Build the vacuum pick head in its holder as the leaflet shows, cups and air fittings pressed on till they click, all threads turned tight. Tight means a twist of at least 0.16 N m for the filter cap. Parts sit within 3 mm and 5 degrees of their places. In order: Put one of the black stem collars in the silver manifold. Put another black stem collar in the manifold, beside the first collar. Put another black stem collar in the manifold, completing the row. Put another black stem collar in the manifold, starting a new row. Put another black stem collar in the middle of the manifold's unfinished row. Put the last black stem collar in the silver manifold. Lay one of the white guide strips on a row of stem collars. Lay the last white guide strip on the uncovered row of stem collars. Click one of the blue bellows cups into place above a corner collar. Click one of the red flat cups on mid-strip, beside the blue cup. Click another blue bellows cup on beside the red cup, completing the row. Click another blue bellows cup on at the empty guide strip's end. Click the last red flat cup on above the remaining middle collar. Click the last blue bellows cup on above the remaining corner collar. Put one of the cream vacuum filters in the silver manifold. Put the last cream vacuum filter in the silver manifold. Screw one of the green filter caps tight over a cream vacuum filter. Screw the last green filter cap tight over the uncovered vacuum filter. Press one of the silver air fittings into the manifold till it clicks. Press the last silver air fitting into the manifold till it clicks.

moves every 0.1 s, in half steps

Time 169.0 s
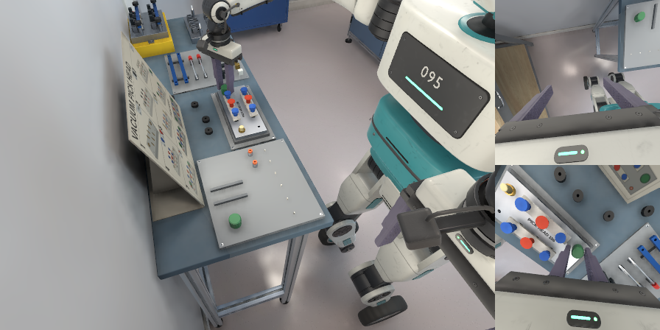C551 R478653456500600500416500554036e545578490 L554601278500600500470500595128e615547237

R500498500500392500500
R500500500500392500500
R499500502500392500500
R499500502500390500500
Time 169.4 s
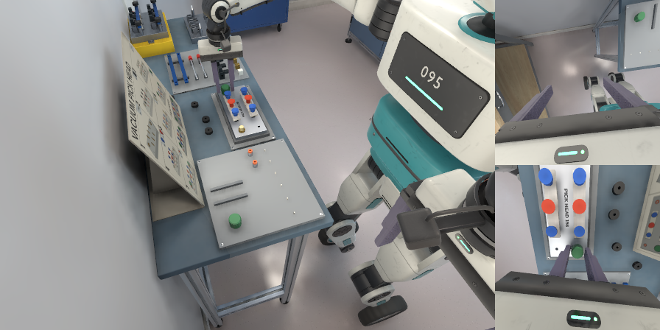C551 R478653456500600500401500485036e545578490 L554601278500600500470500595128e615547237

R500500500500390500500
R500500500500390500500e500494500 Le500500500
R500500500500392500500
R498498499499392502500
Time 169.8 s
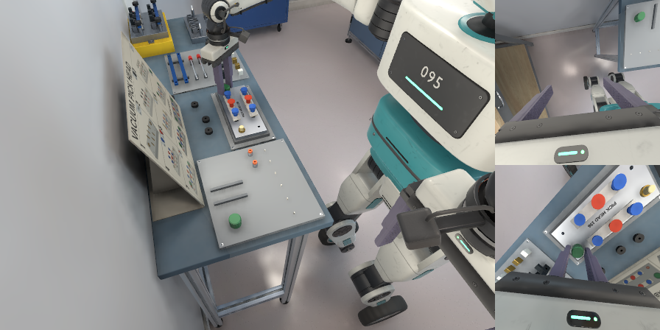C551 R478653457500600500454500411036e545577489 L554601278500600500470500595128e615547237

R500500500499390502500
R502502501500390500500
R500500500500392500500
R498500499500392500500
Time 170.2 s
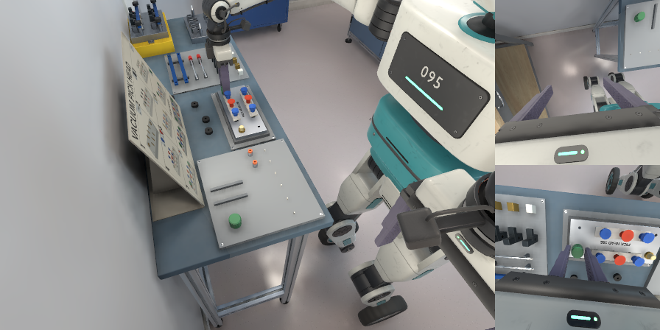C551 R478653457500600500534500406036e545578490 L554601278500600500470500595128e615547237

R500500500500390500500
R500500500500390500500e501496498
R500500500500392500500
R500500500500392500500
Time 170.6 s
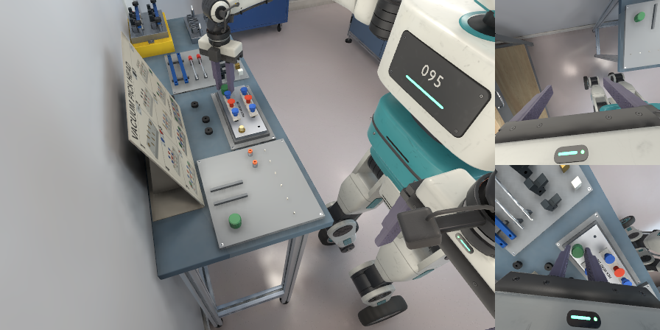C551 R478653457500600500588500453036e545578490 L553600278500600500470500595128e615547237

R500500500500390500500
R500500500500390500500
R500500500500392500500
R502500501500392500500
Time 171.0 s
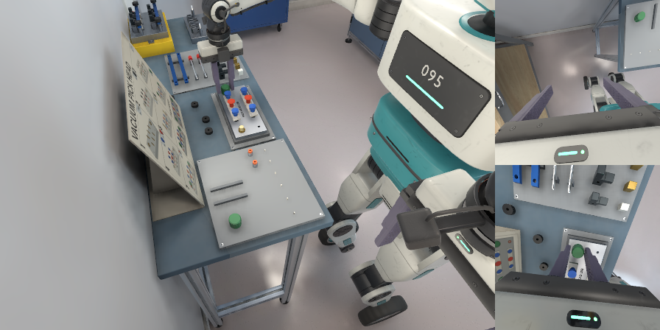C551 R477653457500600500590500543036e545578490 L554601278500600500470500595128e615547237

R500500500500390500500e500494500 Le499500502
R500500500500390500500
R498498499500392500500
R500500500500392500500
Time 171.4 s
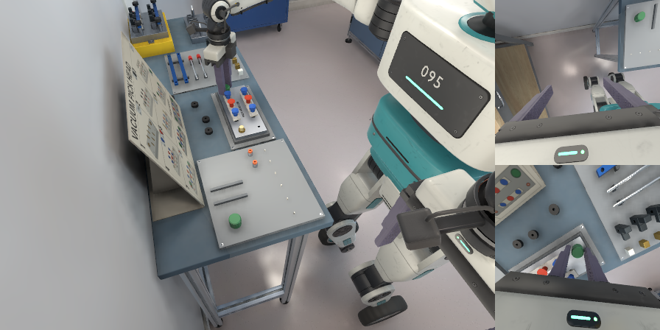C551 R478653457500600500529500596036e545578490 L554601278500600500470500595128e615547237

R500500500500390500500
R502502501502416501500
R500500500502460501500
R500500500500490500500
